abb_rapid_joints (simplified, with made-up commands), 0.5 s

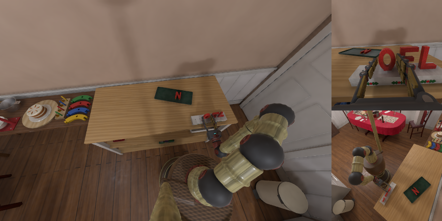R joints 35 48 41 114 125 99 -19, 509 -55 874, 94 34 -9, 34 -94 0, 61. Torso joints 253. Base. Camera 41 202 1728, 48 11 -87, 21 -98 0
MoveAbsJ [34.6,48.1,41.2,114.4,124.6,99.0,-19.2], v10, fine, tool0;
g_MoveTo 61.1;
Set_torso [253.2];
Set_base [0.0,0.0,0.0];

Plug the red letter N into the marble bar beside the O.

MoveAbsJ [39.4,46.9,41.9,115.2,117.9,97.5,-22.5], v40, fine, tool0;
Set_base [-0.1,0.1,0.0];
